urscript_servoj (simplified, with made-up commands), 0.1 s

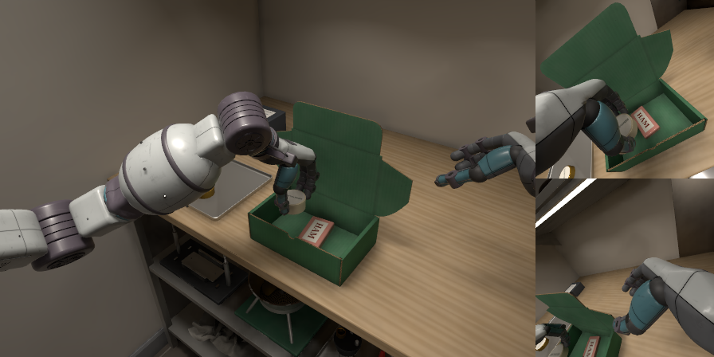R joints 74 51 -47 85 95 -45 37, 860 -237 255, 4 81 -58, 100 -4 0, 62, tips 21 17 153, 30 99 155, 6 99 155. L joints 64 21 -41 104 23 -95 41, 759 42 135, 0 0 -100, -100 5 0, 50, tips 21 -21 153, 30 -91 154, 5 -93 155. Torso joints 513. Base. Camera 188 -345 660, 64 52 -56, 60 -80 -5
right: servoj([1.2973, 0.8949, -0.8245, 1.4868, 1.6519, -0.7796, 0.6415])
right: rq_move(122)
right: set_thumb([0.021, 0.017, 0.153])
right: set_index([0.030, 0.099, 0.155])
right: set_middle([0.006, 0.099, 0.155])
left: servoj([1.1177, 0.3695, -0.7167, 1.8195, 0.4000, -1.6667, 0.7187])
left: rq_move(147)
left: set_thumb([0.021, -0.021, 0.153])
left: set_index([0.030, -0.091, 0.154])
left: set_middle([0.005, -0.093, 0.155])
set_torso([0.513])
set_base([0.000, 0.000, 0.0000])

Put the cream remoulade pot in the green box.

right: servoj([1.2971, 0.8955, -0.8241, 1.4876, 1.6520, -0.7790, 0.6420])
right: set_thumb([0.022, 0.017, 0.153])
right: set_index([0.030, 0.100, 0.155])
right: set_middle([0.006, 0.100, 0.155])
left: servoj([1.1506, 0.2786, -0.7667, 1.7497, 0.3488, -1.6645, 0.7515])
left: rq_move(179)
left: set_thumb([0.021, -0.031, 0.151])
left: set_index([0.030, -0.085, 0.153])
left: set_middle([0.006, -0.088, 0.154])
set_base([0.000, 0.000, 0.0005])
